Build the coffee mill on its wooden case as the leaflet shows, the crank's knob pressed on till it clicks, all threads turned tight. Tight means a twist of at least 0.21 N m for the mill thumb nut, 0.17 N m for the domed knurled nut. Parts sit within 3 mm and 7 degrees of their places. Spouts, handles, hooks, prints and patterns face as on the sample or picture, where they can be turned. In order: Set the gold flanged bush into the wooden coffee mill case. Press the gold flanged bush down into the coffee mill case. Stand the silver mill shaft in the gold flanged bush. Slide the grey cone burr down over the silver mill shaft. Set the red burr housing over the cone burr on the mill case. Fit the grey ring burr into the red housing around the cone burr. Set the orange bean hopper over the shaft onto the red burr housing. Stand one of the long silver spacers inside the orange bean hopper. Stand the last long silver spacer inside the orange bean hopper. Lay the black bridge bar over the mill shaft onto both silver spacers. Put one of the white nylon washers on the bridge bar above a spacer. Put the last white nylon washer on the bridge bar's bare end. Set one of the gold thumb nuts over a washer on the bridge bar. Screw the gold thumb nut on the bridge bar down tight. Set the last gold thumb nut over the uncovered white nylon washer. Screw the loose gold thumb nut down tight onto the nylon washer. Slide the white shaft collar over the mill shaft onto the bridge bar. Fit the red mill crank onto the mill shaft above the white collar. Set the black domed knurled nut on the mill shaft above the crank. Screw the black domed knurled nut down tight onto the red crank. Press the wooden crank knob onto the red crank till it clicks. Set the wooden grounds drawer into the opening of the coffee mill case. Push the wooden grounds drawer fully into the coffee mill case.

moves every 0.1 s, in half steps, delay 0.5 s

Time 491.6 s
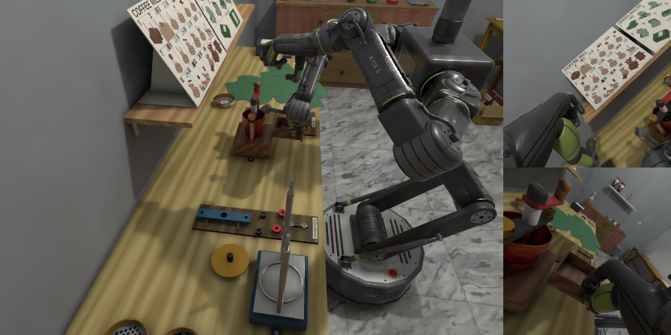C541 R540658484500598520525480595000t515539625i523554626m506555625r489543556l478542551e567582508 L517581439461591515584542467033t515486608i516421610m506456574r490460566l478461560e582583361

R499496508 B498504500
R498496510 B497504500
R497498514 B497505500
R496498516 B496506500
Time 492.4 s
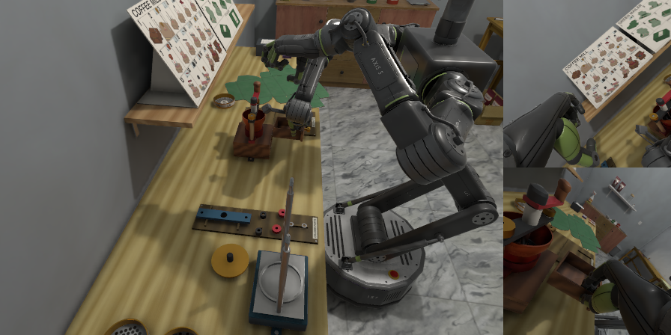C541 R539658484500598520524480595000t515539625i523554626m506555625r489543556l478542551e567582507 L518581437461591516585542467033t515486608i516421610m506456574r490460566l478461560e583583359

R494498523 B494510500
R494498523 B494511500
R493498525 B494511501
R490498526 B493512501
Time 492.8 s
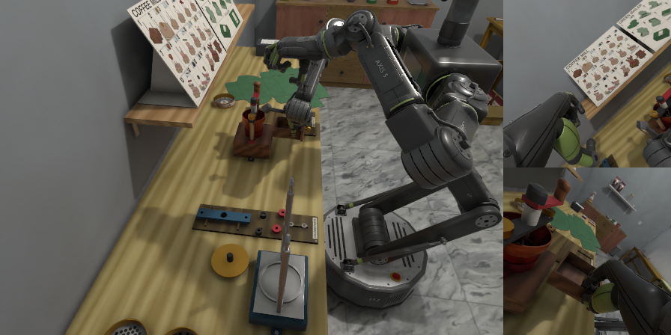C541 R540658485500598520525480595000t515539625i523554626m506555625r489543556l478542551e568581507 L519581434461591515585542467033t515486608i516421610m506456574r490460566l478461560e585583356

R490498528 B492512500
R491496529 B492513500
R491496529 B492513500
R489498530 B492514501
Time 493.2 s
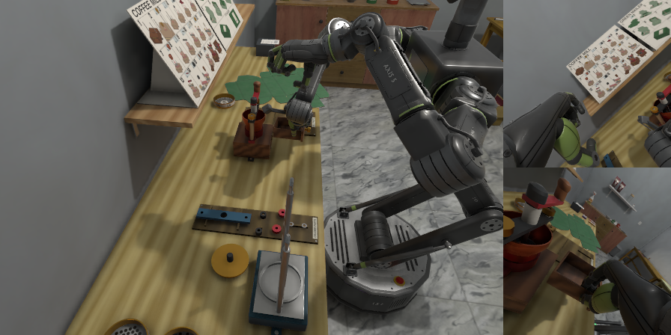C541 R540658484500598520524480595000t515539625i523554626m506555625r489543556l478542551e569581505 L522581429461591515585542467033t515486608i516421610m506456574r490460566l478461560e587583351

R489498530 B492514501
R489498530 B492514500
R490498533t503515495e500492513 B492514500
R490498533 B492515501
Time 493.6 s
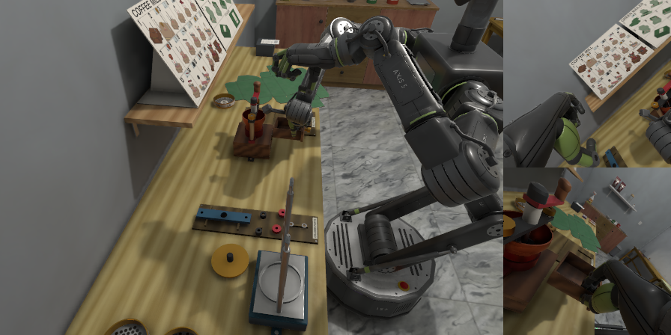C541 R540658484500598520524480595000t515539625i523554626m506555625r489543556l478542551e571580504 L524581423461591515585542467033t515486608i516421610m506456574r490460566l478461560e590583345

R488496532 B491515501
R488498532 B491514500
R490498533501500503500 B491514500
R490496533 B492514501
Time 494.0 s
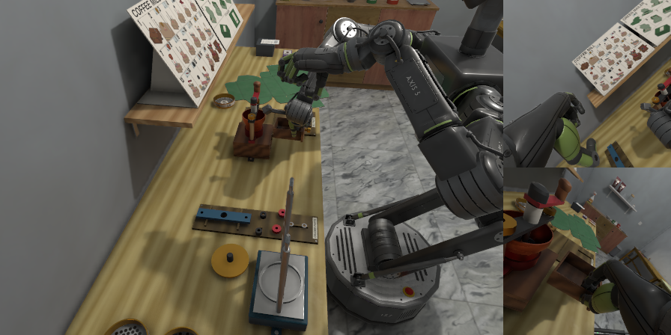C541 R540658484501598521524480595000t515539625i523554626m506555625r489543556l478542551e573579501 L527581416461591515585542468033t515486608i516421610m506456574r490460566l478461560e593583338

R488498532 B492515501
R489498530 B492514500
R489498530 B492514500
R491498529 B492513501
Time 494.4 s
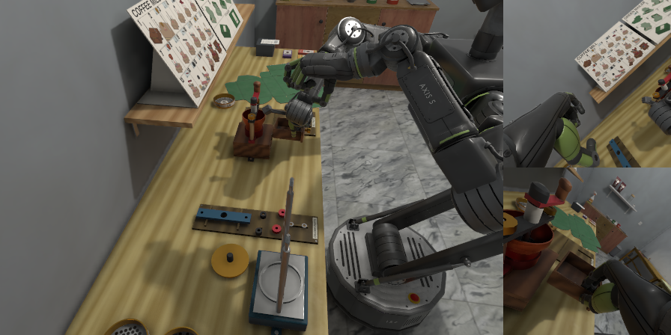C541 R540659483501598520524480595000t515539625i523554626m506555625r489543556l478542551e576578498 L530581409461591515585542468033t515486608i516421610m506456574r490460566l478461560e596583331

R491498531 B492513501
R492498527 B493513500
R492498527 B493512500
R490498526 B493511500
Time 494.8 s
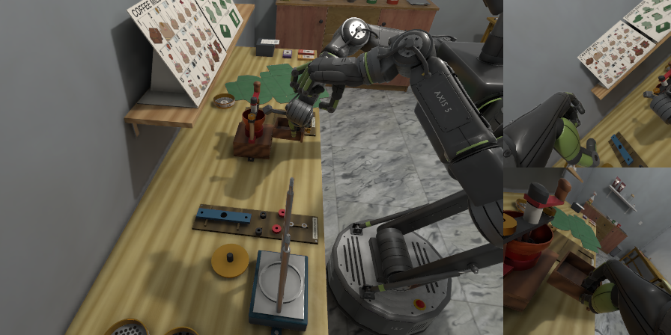C541 R540658483500598521524480595000t515539625i523554626m506555625r489543556l478542551e579578496 L533581402461591515585542468033t515486608i516421610m506456574r490460566l478461560e599583324

R491498524 B494511500
R494498523 B494511500
R492498521 B494510501
R495496519 B495509501
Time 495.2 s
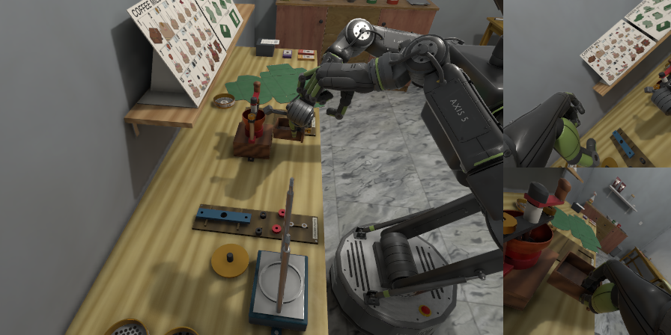C541 R540658483500598521524480595000t515539625i523554626m506555625r489543556l478542551e581578493 L536581396461591515585542468033t515486608i516421610m506456574r490460566l478461560e602583318

R496496518e501496503 B495508500
R496498518e502496501 B496507500
R496498516 B496506500
R497498514 B497506500
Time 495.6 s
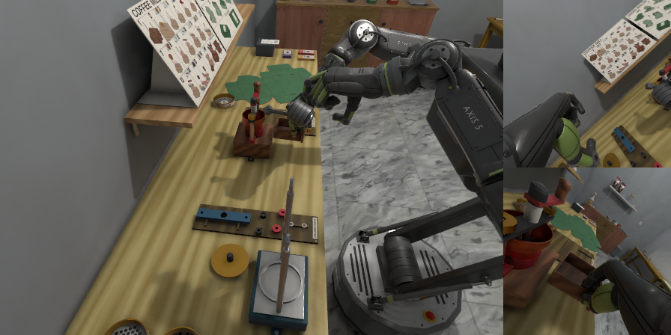C541 R540659483500598521524480595000t515539625i523554626m506555625r489543556l478542551e584578491 L538581391461591515585542468033t515486608i516421610m506456574r490460566l478461560e605583313

R498498512 B497505500
R499498508 B498504500
R500498506 B498503500
R500498506
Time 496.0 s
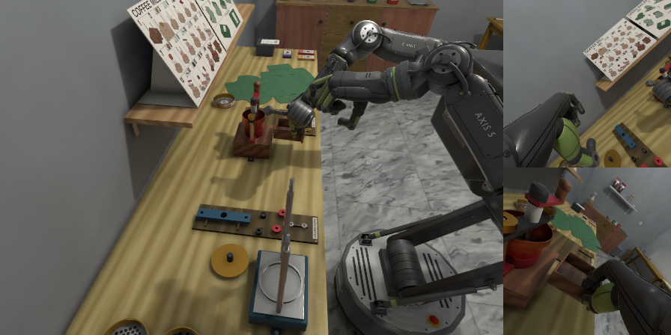C541 R540658483499598521524480595000t515539625i523554626m506555625r489543556l478542551e586578488 L540581386461591515585542468033t515486608i516421610m506456574r490460566l478461560e607583309

hold
hold
hold
hold
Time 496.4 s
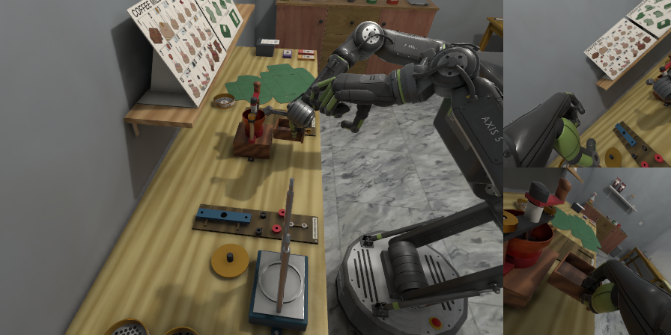C541 R540658483500598521523480595000t515539625i523554626m506555625r489543556l478542551e587578487 L541581384461591515585542468033t515486608i516421610m506456574r490460566l478461560e608583307

hold
R503516499502500501500e496522499
R504538495504500501500e492546499
R506556496505500504500e491562501
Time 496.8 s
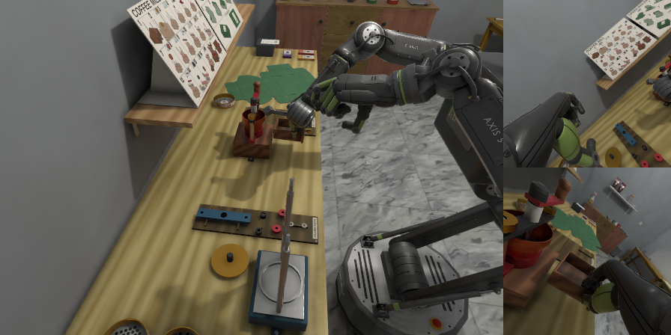C541 R540658483500598521523480595000t515539625i523554626m506555625r489543556l478542551e587578487 L542581384461591515585542468033t515486608i516421610m506456574r490460566l478461560e608583306

R506560496505500504500e493572502
R503552497504502501500e496564499
R504536500e500550500
R502516501501500503500
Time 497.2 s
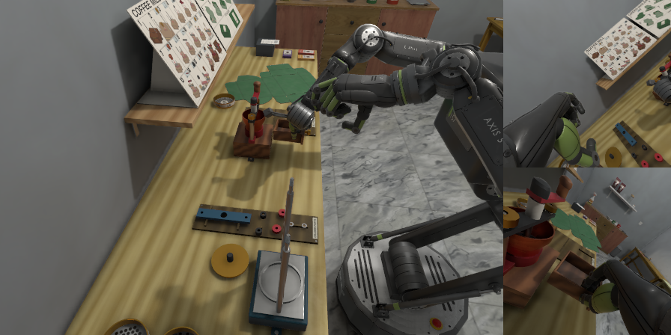C541 R540661482499598522523479595000t515539625i523554626m506555625r489543556l478542551e587580487 L542581384461591515585542468033t515486608i516421610m506456574r490460566l478461560e608583306

hold
hold
hold
R493498502503498499500
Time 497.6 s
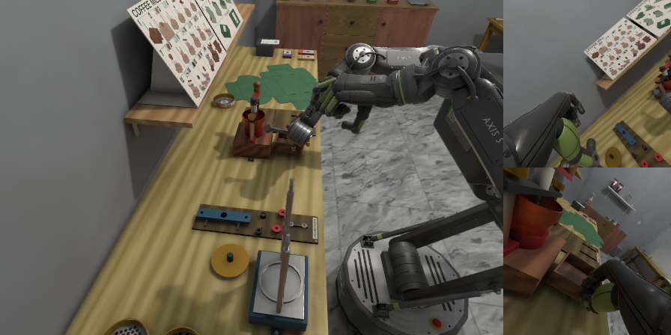C541 R540674481498597525524476594000t515539625i523554626m506555625r489543556l478542551e585594487 L542581384461591515585542468033t515486608i516421610m506456574r490460566l478461560e608584306

R487500501506498500500
R485500499
R488498498502496501500
R494498498500494500500e500512500
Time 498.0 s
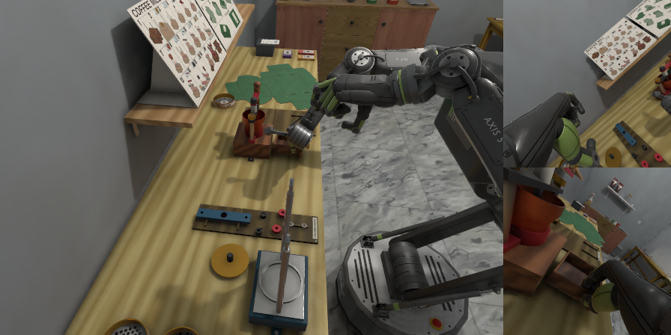C541 R540675481498597525524476594000t515539625i523554626m506555625r489543556l478542551e585597487 L542581384461591515585542468033t515486608i516421610m506456574r490460566l478461560e608583306

R501498498499492502500e500510511
R501498503499490502500
R500496506500490500500
R499498508500490500500t501515494i498489495
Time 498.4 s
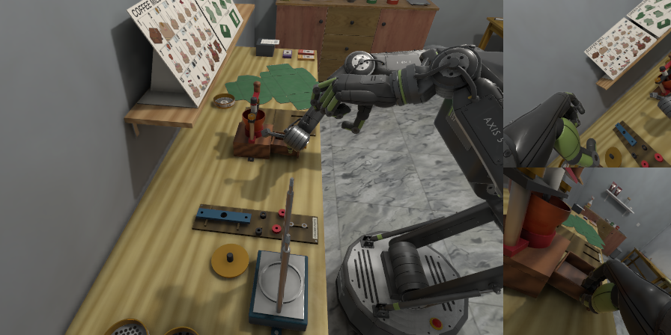C541 R537675481497596528523474594000t515539625i523554626m506555625r489543556l478542551e585599484 L541581384461591515585542468033t515486608i516421610m506456574r490460566l478461560e608583306

R499498508500490500500
R494498511
R488498510499496502500
hold
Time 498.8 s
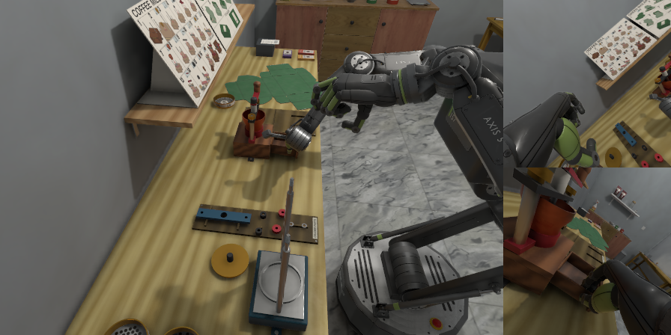C541 R536675481495596527517474595000t515539625i523555626m506554625r489543556l478542551e585600486 L542581384461591515585542468033t515486608i516421610m506456574r490460566l478461560e608583306

R499498504500500500500
hold
hold
hold
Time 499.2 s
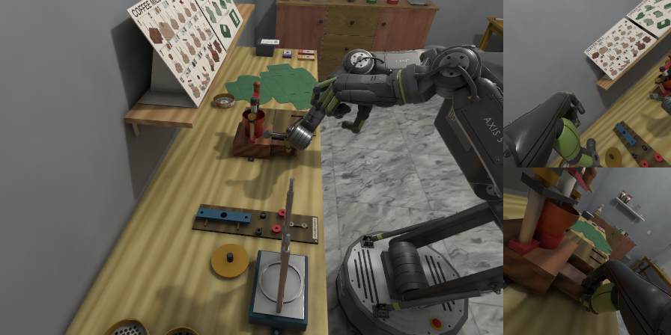C541 R535676482494596527512474596000t515539624i524555625m506554625r489543556l478542551e586599488 L542581384461591515585542468033t515486608i516421610m506456574r490460566l478461560e608583306

hold
R483500505500504500500
R464502506500506500500
R459502506e501540464
R463500508t501511496i498493497m499494497e503540469
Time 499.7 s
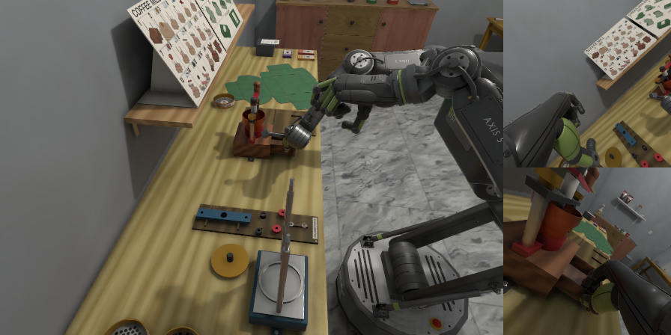C541 R534676483494596527511474596000t515539624i524554625m506554625r489543556l478542551e586599488 L542581384461591515585542468033t515486608i516421610m506456574r490460566l478461560e608583306

R480500508t500504499i499497499m500498499
Rt500499500i500501500m500501500
Rt500497500i500503500m500503500
Rt500495500i500505500m500505500
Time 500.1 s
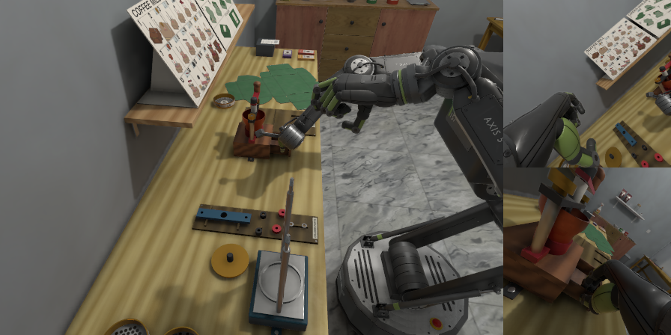C541 R528676483495596527514474596000t515539624i524554625m506554625r489543556l478542551e585602484 L542581384461591515585542468033t515486608i516421610m506456574r490460566l478461560e608583306

Rt500494500i500506500m500506500r500499502l500499504
Rt501496500i500504500m500503500r500498506l500499503
Rm500501500r500499504l501498505
R504496501500502500500l500500503
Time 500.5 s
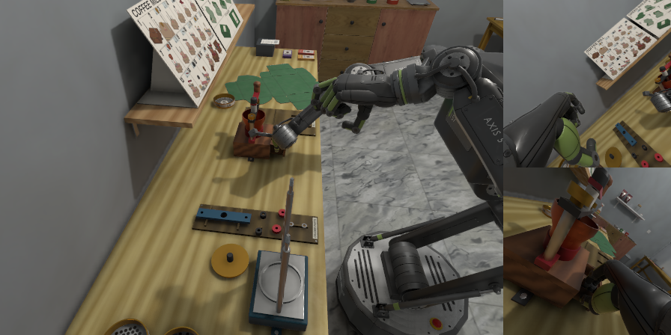C541 R524676484494596527513474596003t515538625i524556626m506556625r489543556l478542551e586607480 L542581384461591515585542468033t515486608i516421610m506456574r490460566l478461560e608583306

Rr500500502l500501503
R502498501500500500500l500500503
Rr500500502l501500502
Rr500500502
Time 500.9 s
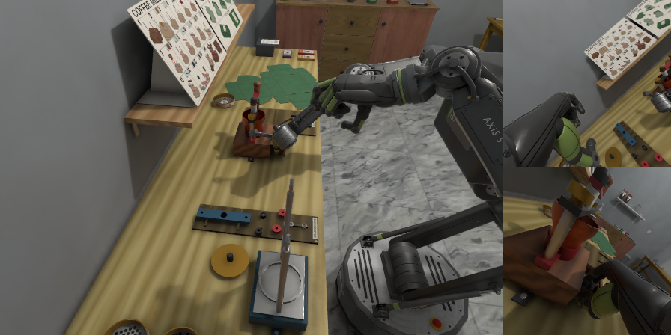C541 R524676484494596527513474596014t515532624i524561625m506561625r490541560l478540554e586607480 L542581384461591515585542468033t515486608i516421610m506456574r490460566l478461560e608583306

R503496503t500498500i500502500m500502500r500500502l501499501
R503478503
R506460502r500500502
R524460505r500499501
R548472509
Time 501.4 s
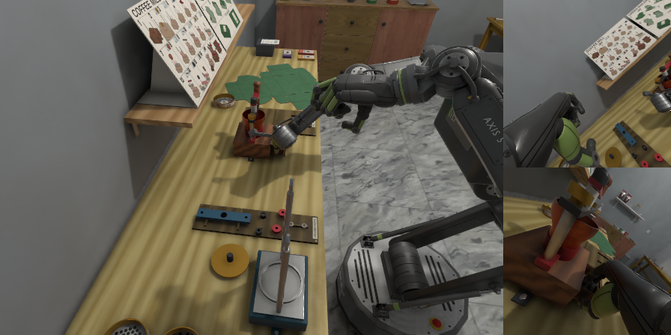C541 R524676484494596527514474595014t515532624i524562625m506561625r490541563l478540558e586607480 L542581384461591515585542468033t515486608i516421610m506456574r490460566l478461560e608583306

R570484513
R580496515500500500500
R572512514
R552526511500500500500
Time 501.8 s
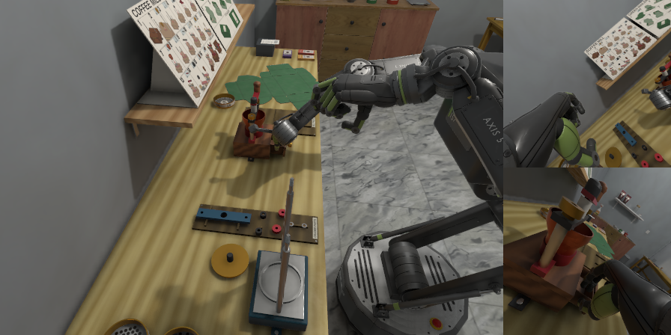C541 R525671484494596527514474595018t515530624i524563625m506563625r490541565l479539559e586604482 L542581384461591515585542468033t515486608i516421610m506456574r490460566l478461560e608583306

R521538506
R494540504
R470524506
R454506509
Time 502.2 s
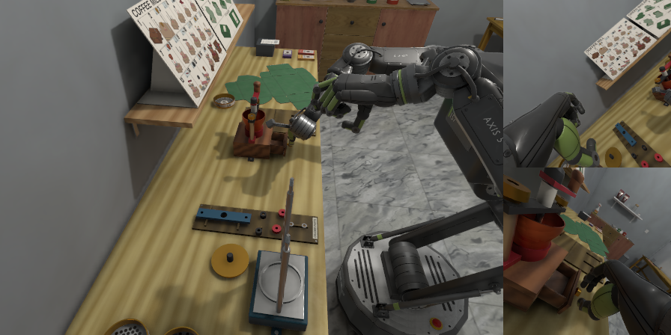C541 R540670487494596527514474595018t515530624i524563625m506563625r490540566l479539559e587597497 L542581384461591515585542468033t515486608i516421610m506456574r490460566l478461560e608583306

R452498510
R456498509
R470500506
R483500505
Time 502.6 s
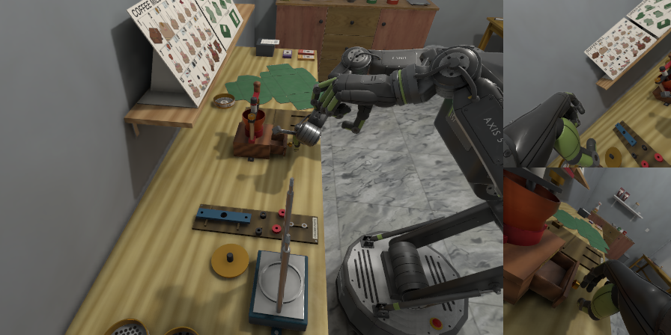C541 R543677488495596527514474595018t515530624i523563625m506563625r490540566l479539559e588601500 L542581384461591515585542468033t515486608i516421610m506456574r490460566l478461560e608583306

R488498504
R490498503
hold
hold
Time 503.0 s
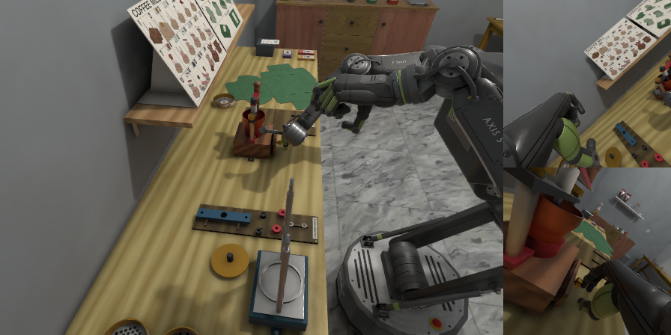C541 R532677490495596527514474595018t515530624i523563625m506563625r490540566l479539559e587604494 L541581384461591515585542468033t515486608i516421610m506456574r490460566l478461560e608583306

R499498502i501500500
hold
R499498502500500500500
R504494501t500492500i501510500m500509500
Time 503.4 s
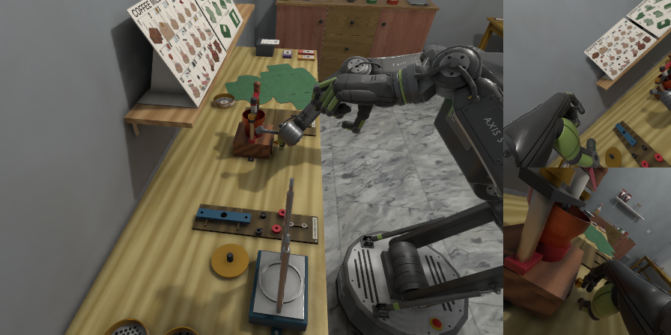C541 R530678490494596527514474595018t515530624i523563625m506563625r490540566l479539559e587606491 L542581384461591515585542468033t515486608i516421610m506456574r490460566l478461560e608583306

R519484501t500484500i501520500m500516500
R533470504i501522500
R536448513i500510500
R532428523i499499500
R529416530
R527414531500500500500i500497500e518424545
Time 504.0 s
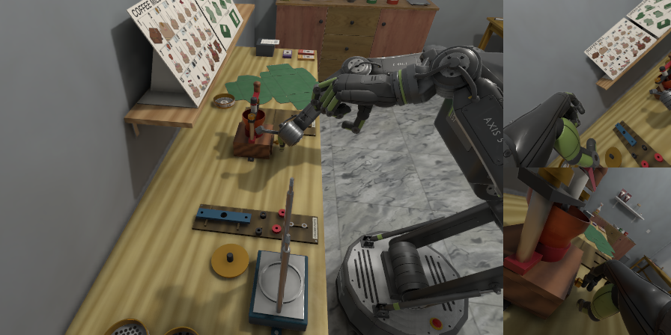C541 R530677490494596527514474595027t515526624i524568625m506568625r490540566l479539559e587606491 L542581384461591515585542468033t515486608i516421610m506456574r490460566l478461560e608583306

R525418531e519420535
R524428528500500500500i500499500e521436531
R518446521e518452521
R512464515e511462506
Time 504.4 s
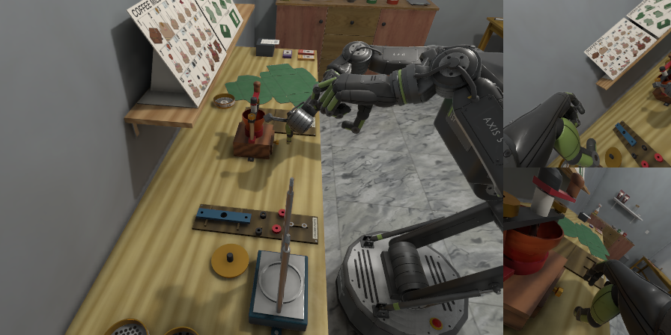C541 R538665493494596527514474595051t515514624i524582625m506579625r490540566l479539559e588597501 L542581384461591515585542468033t515486608i516421610m506456574r490460566l478461560e608583306

hold
hold
R502498501
hold
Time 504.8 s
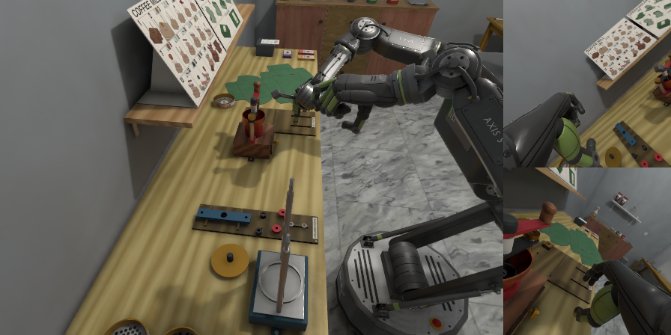C541 R543648500494596527514474595050t515514624i524580625m506579625r490540566l479539559e592582510 L542581384461591515585542468033t515486608i516421610m506456574r490460566l478461560e608583306

hold
hold
hold
hold
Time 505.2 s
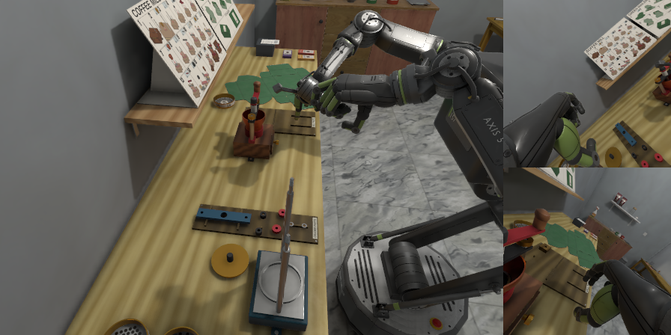C541 R543646501494596527514474595050t515514624i524579625m506579625r490540566l479539559e594577511 L542581384461591515585542468033t515486608i516421610m506456574r490460566l478461560e608583306

hold
hold
hold
hold
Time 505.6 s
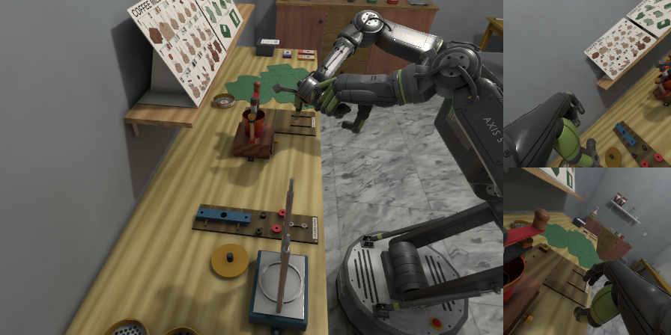C541 R544645501494596527514474595050t515514624i524579625m506579625r490540566l479539559e594577511 L542581384461591515585542468033t515486608i516421610m506456574r490460566l478461560e608583306

hold
hold
hold
hold
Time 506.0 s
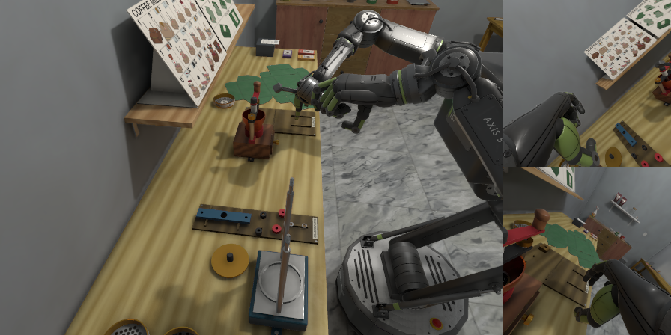C541 R543645501494596527514474595050t515514624i524579625m506579625r490540566l479539559e594577511 L542581384461591515585542468033t515486608i516421610m506456574r490460566l478461560e608583306

done
